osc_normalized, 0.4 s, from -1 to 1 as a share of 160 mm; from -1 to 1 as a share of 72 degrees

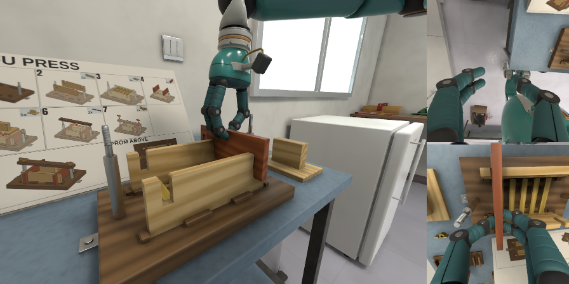R 424 -267 116, -1 10 -100, 0 100 10, 5, tips 0 -10 144, 12 12 146, -12 12 146. L 375 243 274, 0 0 -100, 0 -100 0, 44, tips 0 31 146, 12 -30 147, -12 -30 147. Base. Head -36 15. Camera 177 -55 181, 78 -57 -26, -59 -81 0

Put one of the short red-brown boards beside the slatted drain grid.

[-0.003, 0.002, -0.106, -0.019, -0.003, 0.000, 1.00, 0.000, 0.000, 0.000, 0.000, -0.004, -0.010, 0.000, 0.000, -0.006, 0.000, 0.000, 0.000, 0.000, 0.000, 0.000, 0.29, 0.000, 0.000, 0.000, 0.000, 0.000, 0.000, 0.000, 0.000, 0.000, 0.000, 0.000, 0.000, 0.000, 0.000]
